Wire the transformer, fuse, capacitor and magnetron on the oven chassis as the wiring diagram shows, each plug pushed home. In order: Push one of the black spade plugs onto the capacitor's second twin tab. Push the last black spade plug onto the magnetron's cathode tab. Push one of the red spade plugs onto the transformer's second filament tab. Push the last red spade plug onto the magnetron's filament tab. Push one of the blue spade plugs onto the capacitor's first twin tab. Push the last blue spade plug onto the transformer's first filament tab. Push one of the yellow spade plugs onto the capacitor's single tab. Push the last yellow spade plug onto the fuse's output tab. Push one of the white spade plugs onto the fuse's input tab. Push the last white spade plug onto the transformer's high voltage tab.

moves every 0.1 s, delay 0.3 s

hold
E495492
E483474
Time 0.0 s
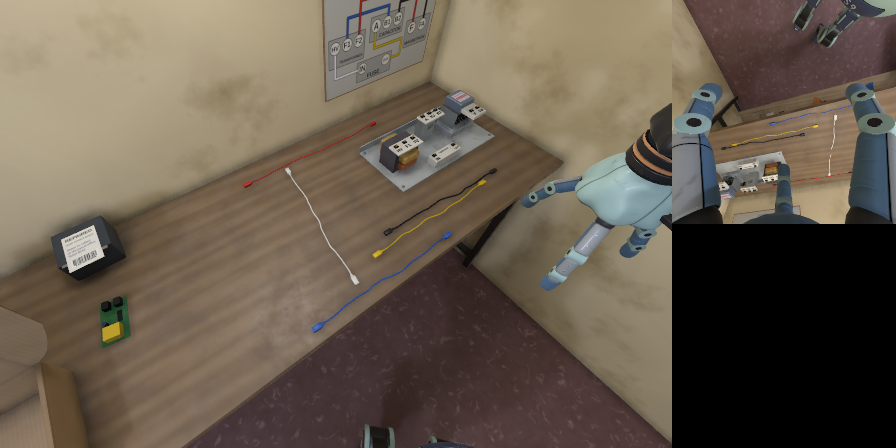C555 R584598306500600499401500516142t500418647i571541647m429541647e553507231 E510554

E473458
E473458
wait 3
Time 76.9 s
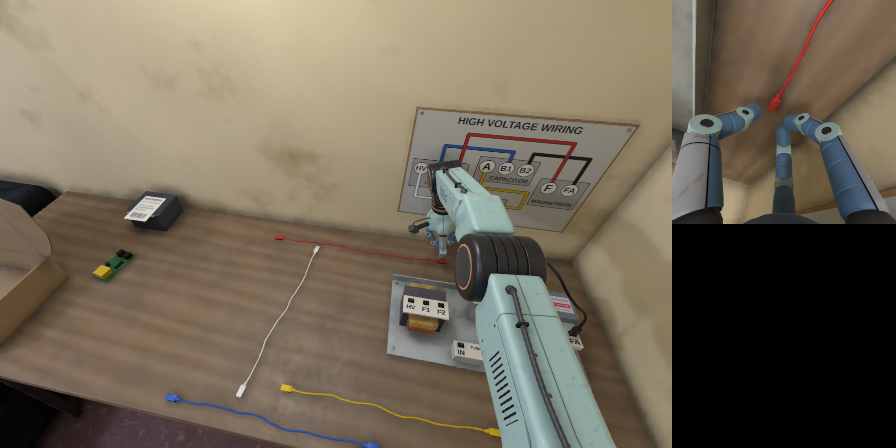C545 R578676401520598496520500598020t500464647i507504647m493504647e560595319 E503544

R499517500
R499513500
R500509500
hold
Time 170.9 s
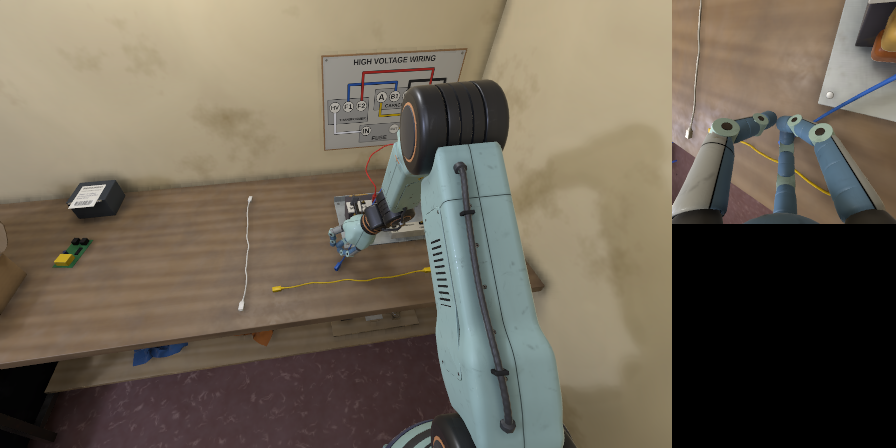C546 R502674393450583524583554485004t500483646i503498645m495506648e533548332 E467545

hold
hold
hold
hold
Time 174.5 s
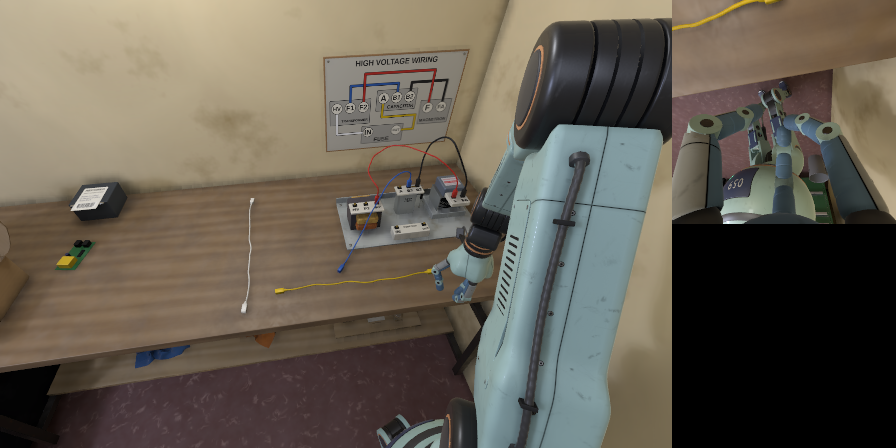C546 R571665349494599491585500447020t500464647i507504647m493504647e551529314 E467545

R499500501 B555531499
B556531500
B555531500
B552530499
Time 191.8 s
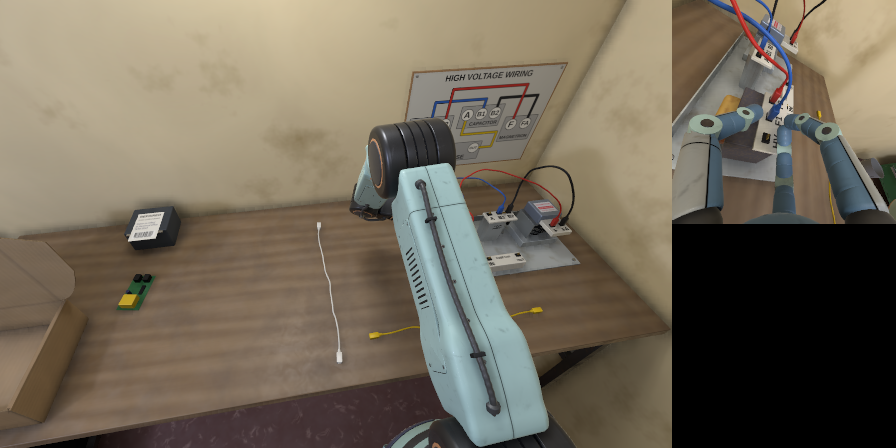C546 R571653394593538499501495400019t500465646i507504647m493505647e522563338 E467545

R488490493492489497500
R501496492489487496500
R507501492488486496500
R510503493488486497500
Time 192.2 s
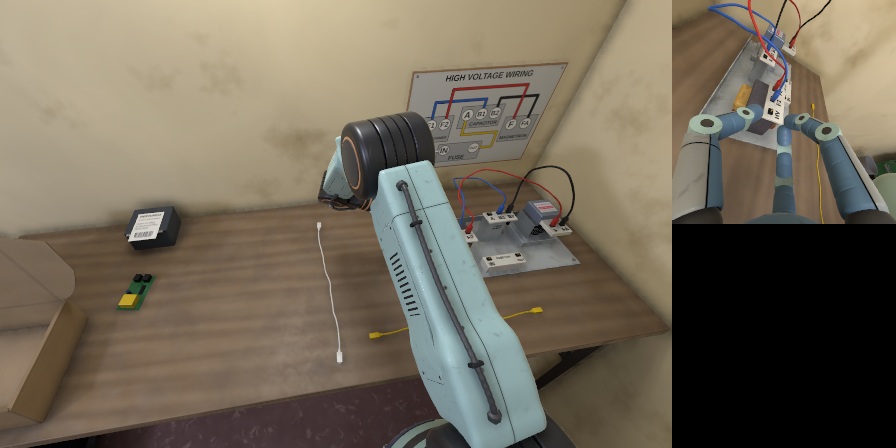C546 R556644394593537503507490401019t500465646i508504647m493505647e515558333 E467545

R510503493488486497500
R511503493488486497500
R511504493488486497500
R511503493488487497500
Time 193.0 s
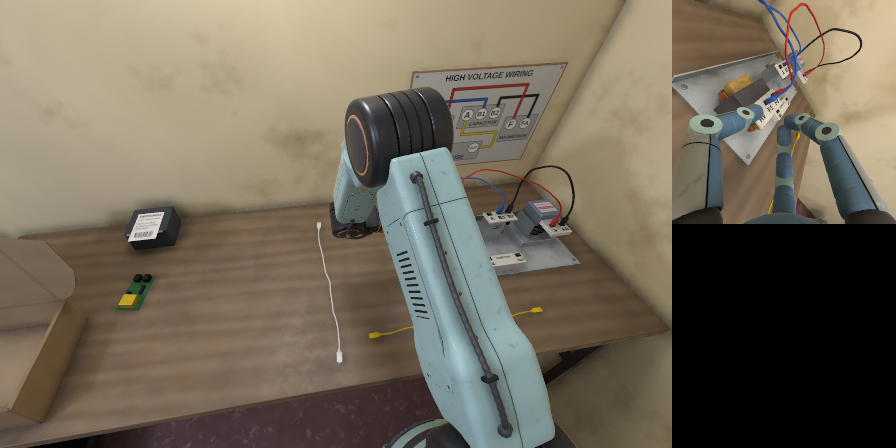C546 R564646388589534530543455422019t500465646i508504647m493505647e518548328 E467545

R513503493487487499500
R513503493487487499500
R514503492487487499500
R514503492487487499500
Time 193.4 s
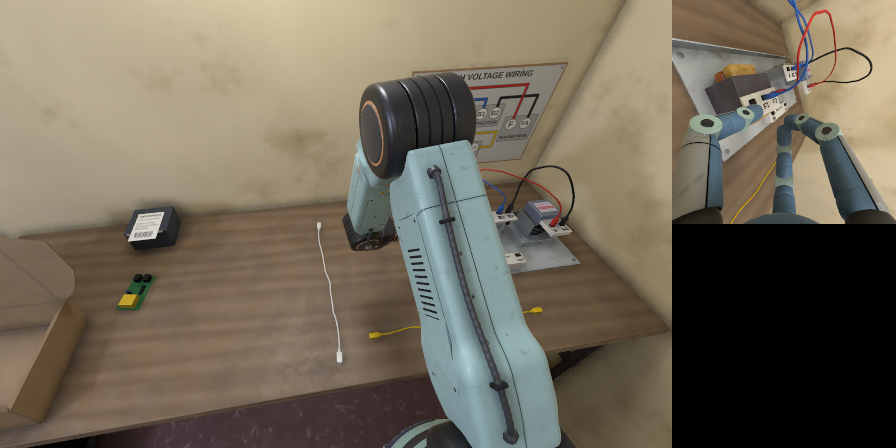C546 R569647385583538540555440443019t500465646i508504647m493505647e523543325 E467545

R514504492486486499500
R515504492486486499500
R515503492487487500500
R516503491487487500500
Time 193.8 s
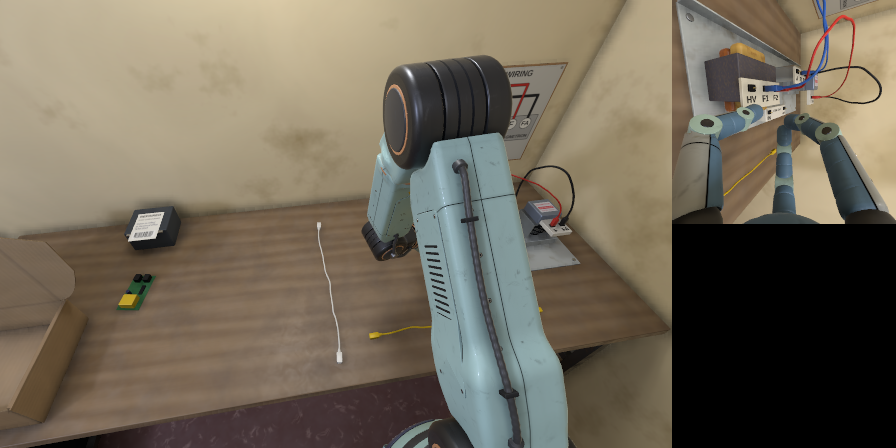C546 R574649382575546548563429468019t500465646i508504647m493505647e529538322 E467545

R516504491487487499500
R516505491487487499500
R516504492488487499500
R517504492488487499500
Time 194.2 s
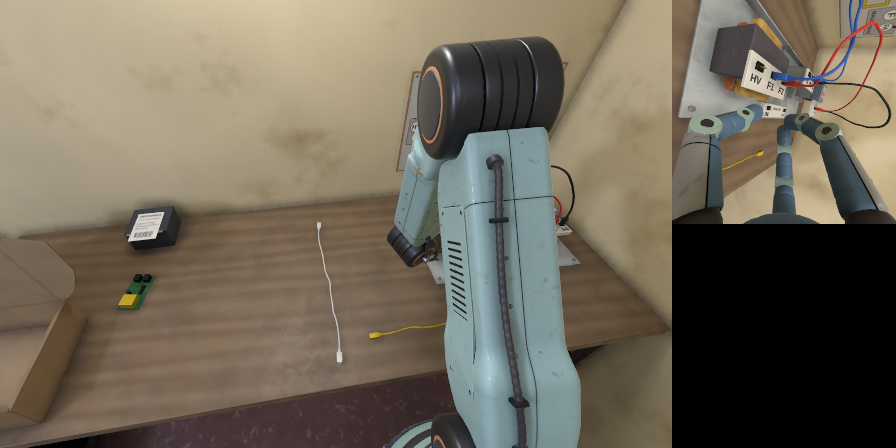C546 R581651378565555552566425497019t500465646i508504647m493505647e537533318 E467545

R517504491487487499500
R517504491487486498500
R517504492488486498500
R516505492488486498500
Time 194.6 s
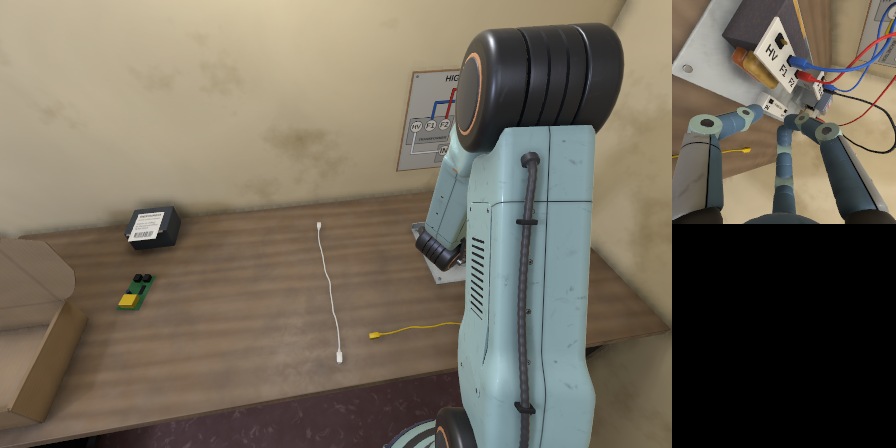C546 R588653374555565553563426525019t500465646i508504647m493505647e544530314 E467545

R516504492488486498500
R516504492488486498500
R516504492489486497500
R515504492489486497500
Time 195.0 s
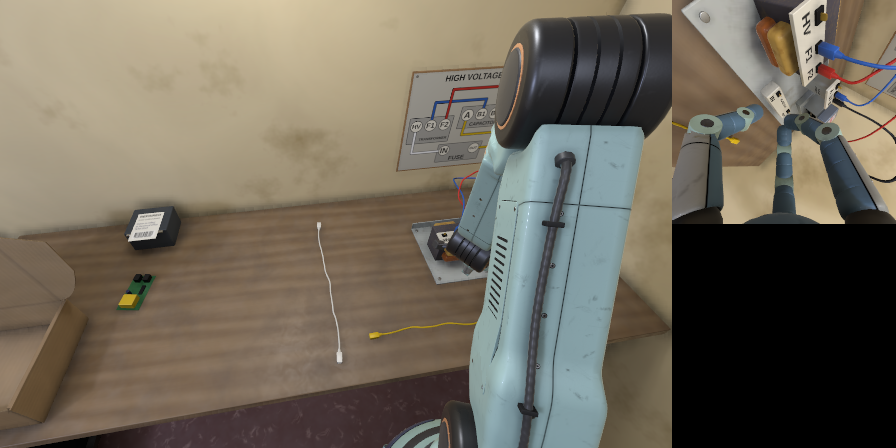C546 R595656371546573551552432551019t500465646i508504647m493505647e551528311 E467545

R515505493488486497500
R516505492488486497500
R518505491488487497500
R522507489486488498500
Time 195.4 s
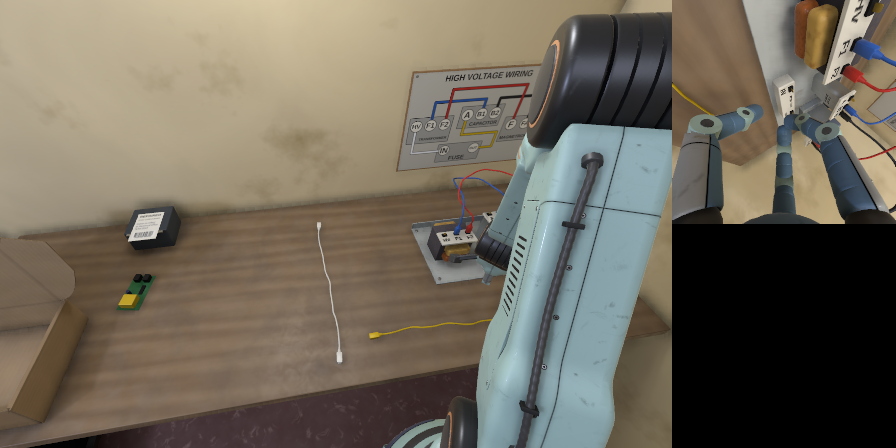C546 R601657367538580547536440572019t500465646i508504647m493505647e557528310 E467545

R525509488485490500500
R524509488486493501500
R523508489487494501500
R522508489488494502500
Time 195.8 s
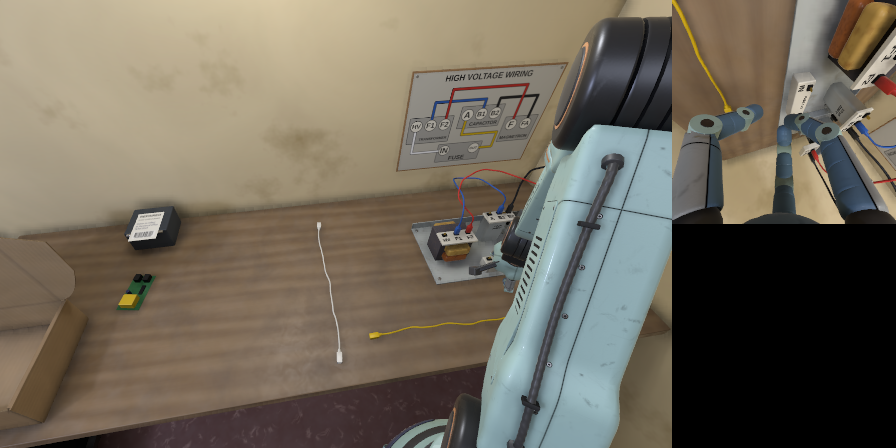C546 R610661363533587537519456588019t500465646i508504647m493505647e564529309 E467545

R523510488488493503500
R524512488487490504500
R520512491487487502500
R514511494488486501500
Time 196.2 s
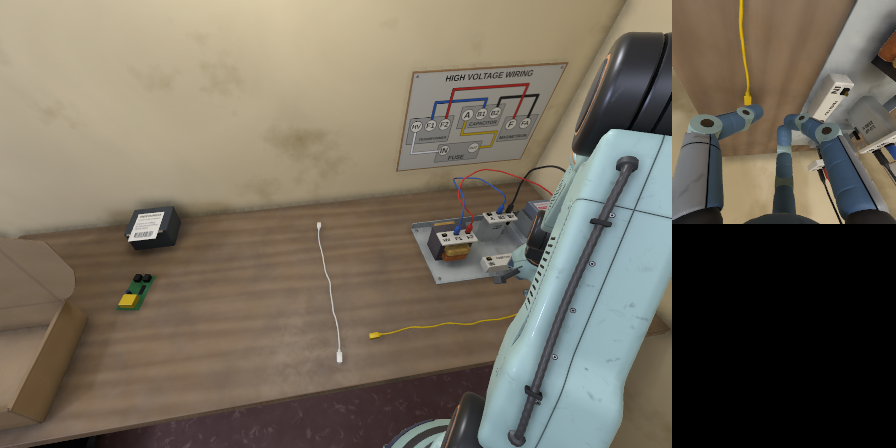C546 R619664357527594523510474596019t500465646i508504647m493505647e571533311 E467545

R509512496490488500500
R505512498493490500500
R502513499495493500500
R501514499496496500500
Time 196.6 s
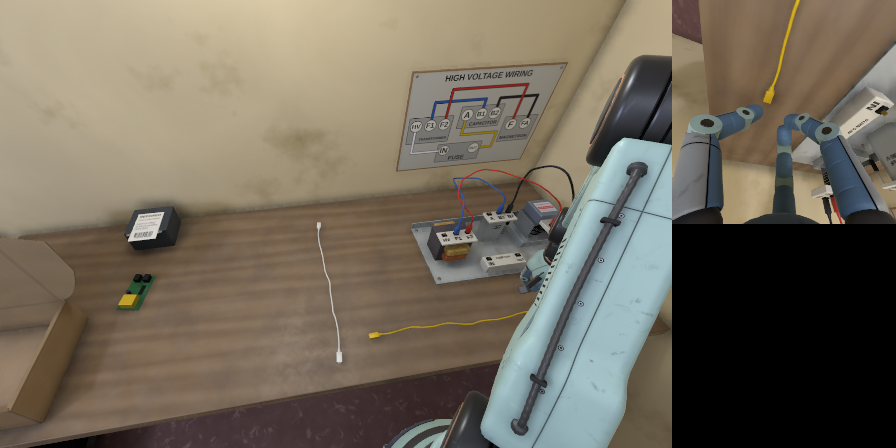C546 R626669354521597511494490599019t500465646i508504647m493505647e576537313 E467545

R500509500498498500500
R500502501
hold
hold
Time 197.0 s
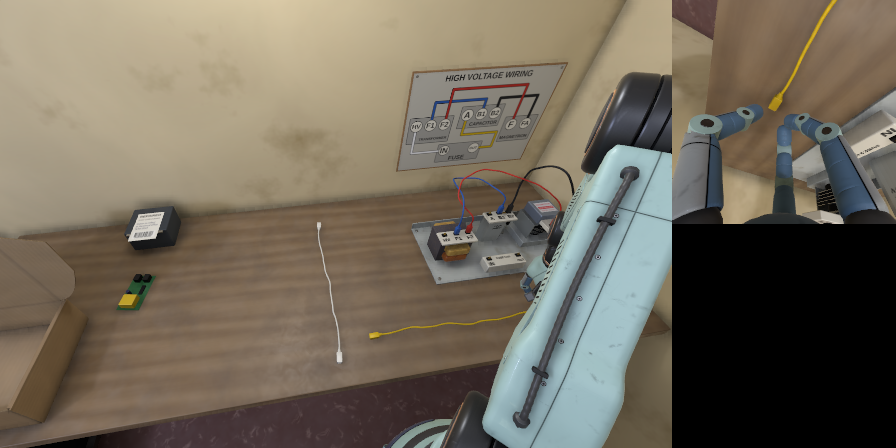C546 R628676353520598504483500599019t500465646i508504647m493505647e579542317 E467545

R500509500499501502500
R500517500
R501519500
R500517500500500501500
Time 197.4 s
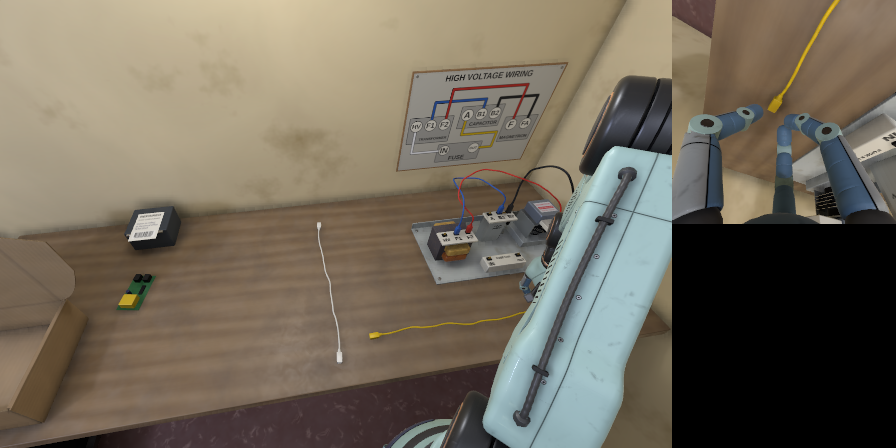C546 R628677353519598503483500599019t500465646i508504647m493505647e580543318 E467545

R499513500
R500509500
R500504500
hold
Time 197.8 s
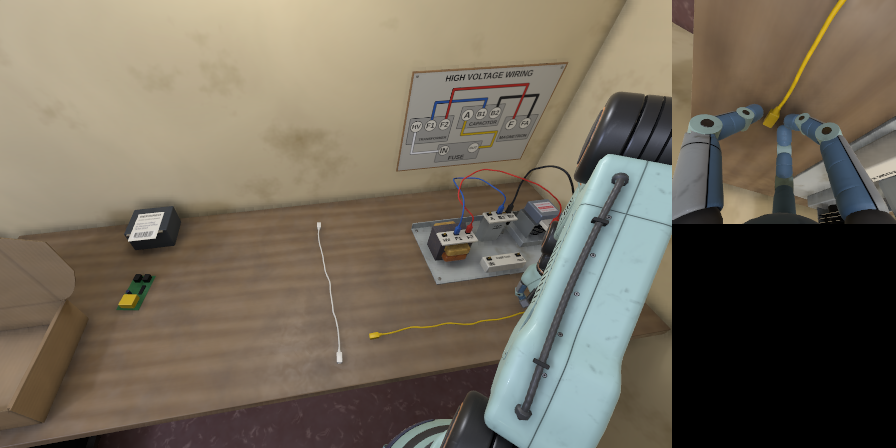C546 R628684353517598503483500599019t500465646i508504647m493505647e583548321 E467545

hold
R501502500t500505500i497498500m504498499
R502502500
Rt500505500m504498499
Rt500505500
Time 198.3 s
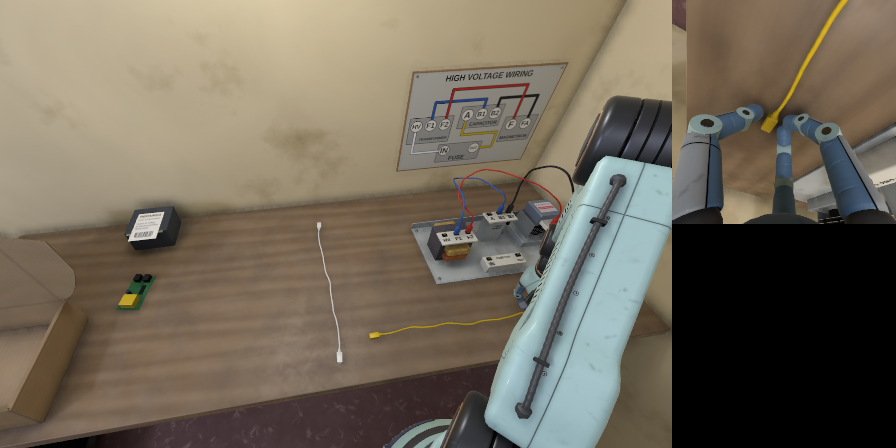C546 R628685353517598503483500599017t500466647i506503646m492504647e583549321 E467545

Rt500505500
Rt500505500
Rt500505500
Rt500505500
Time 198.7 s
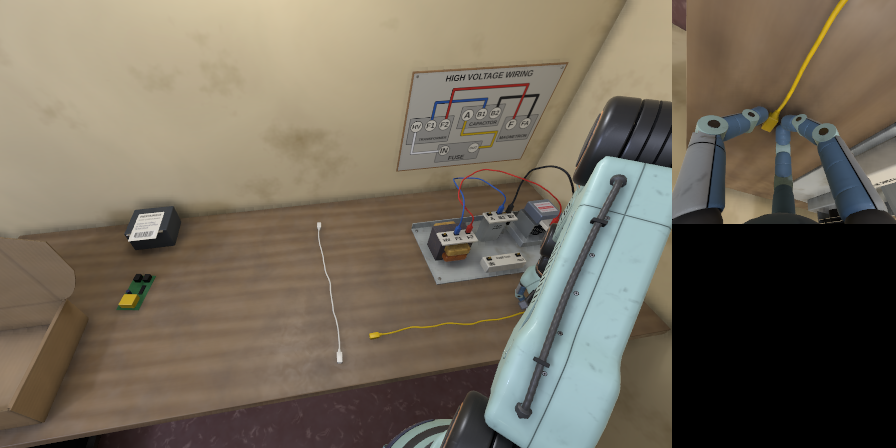C546 R628685353517598503483500599012t500473647i505502646m492503648e584549321 E467545

Rt500507498i491496495m512494493
Rt500522489i473485477m530484475
R500499500t500534477i461478455m542477452
R500494500t500537474i459477448m544477445
